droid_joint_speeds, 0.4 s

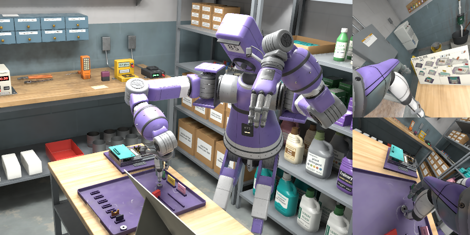R joints 118 52 -113 108 102 -100 -150, 364 -271 59, 0 0 -100, -90 -43 0, 33, tips 15 23 125, 24 70 126, 6 71 125, -10 40 66. L joints 126 25 -47 84 59 -114 43, 568 124 454, 0 0 -100, -100 0 0, 96, tips 15 12 123, 21 -106 124, 4 -106 125, -13 -107 122. Torso joints 413. Base. Camera 1639 302 834, -87 -35 -35, -39 92 4

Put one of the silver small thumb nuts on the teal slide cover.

[-0.06, -0.04, -0.01, -0.03, -0.06, 0.04, -0.02, 0.66, 0.000, 0.000, 0.000, 0.000, 0.000, 0.000, 0.000, 0.000, 0.000, 0.000, 0.000, 0.000, 0.00, 0.00, 0.00, 0.00, 0.00, 0.00, 0.00, 0.00, 0.000, 0.000, 0.000, 0.000, 0.000, 0.000, 0.000, 0.000, 0.000, 0.000, 0.000, 0.000, 0.000, 0.000, 0.000, 0.000]
